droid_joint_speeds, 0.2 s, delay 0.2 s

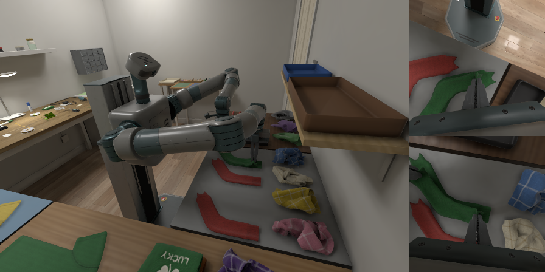R joints 102 5 -100 89 -78 82 -8, 573 87 803, 0 0 -100, 100 0 0, 3. L joints 112 44 -106 141 -81 78 -56, 395 186 803, 0 0 -100, -51 86 0, 3. Torso joints 502. Camera 591 -769 1377, -27 85 -46, 96 28 -5

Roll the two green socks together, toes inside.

[-0.02, -0.03, -0.05, -0.04, -0.01, -0.05, -0.02, 0.98, 0.01, 0.01, -0.12, 0.00, -0.08, -0.07, -0.03, 0.99, 0.002]
